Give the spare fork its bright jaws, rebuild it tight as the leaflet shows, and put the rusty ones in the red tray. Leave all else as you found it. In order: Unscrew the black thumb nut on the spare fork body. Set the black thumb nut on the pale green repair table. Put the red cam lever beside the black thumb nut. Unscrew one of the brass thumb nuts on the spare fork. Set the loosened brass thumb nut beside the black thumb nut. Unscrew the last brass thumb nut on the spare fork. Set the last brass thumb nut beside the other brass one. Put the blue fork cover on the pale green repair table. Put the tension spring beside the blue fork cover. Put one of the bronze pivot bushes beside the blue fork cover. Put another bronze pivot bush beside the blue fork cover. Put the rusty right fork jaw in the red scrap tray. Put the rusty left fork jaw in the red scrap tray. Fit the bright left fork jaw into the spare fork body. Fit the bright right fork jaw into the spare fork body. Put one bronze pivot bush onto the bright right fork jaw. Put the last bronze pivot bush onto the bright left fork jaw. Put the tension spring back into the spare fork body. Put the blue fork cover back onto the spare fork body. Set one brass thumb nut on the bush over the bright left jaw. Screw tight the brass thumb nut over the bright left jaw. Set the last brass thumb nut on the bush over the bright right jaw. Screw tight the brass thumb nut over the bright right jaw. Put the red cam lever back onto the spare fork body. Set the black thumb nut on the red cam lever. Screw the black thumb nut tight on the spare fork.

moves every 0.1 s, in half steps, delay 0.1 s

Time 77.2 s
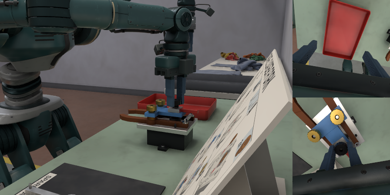C514 R519549420500600500567500574029e456490381 L537520500500600501458501409110e495451560

R500500500501382499500
R500500500501382499500
R500500500501380499500
R500500500501380499500
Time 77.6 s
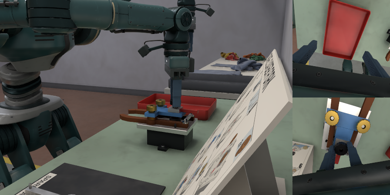C514 R519549420500600500485500599029e456490381 L537520500500600501458501409110e495451560

R500500500501382499500
R500500500501382499500
R500500500501382499500
R500500500500382500500
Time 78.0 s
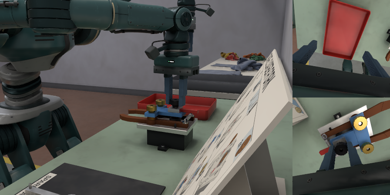C514 R519548420500600500413500550029e456491381 L537520500500600501458501409110e495451560

R500500500500382500500
R500500500501382499500
R500500500500382500500
R500500500500382500500
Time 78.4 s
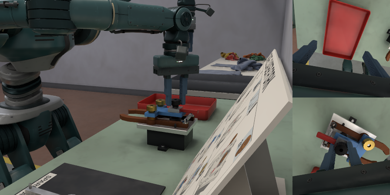C514 R519548420500600500407500464029e455491380 L537520500500600501458501409110e495451560

R500500500501382499500
R500500500501382499500
R500500500501380499500
R500500500501380499500
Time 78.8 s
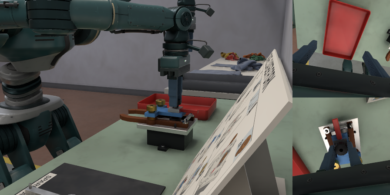C514 R519548420500600500469500405029e456491381 L537520500500600501458501409110e495451560

R500500500501408499500
R500500500503456500500
hold
hold
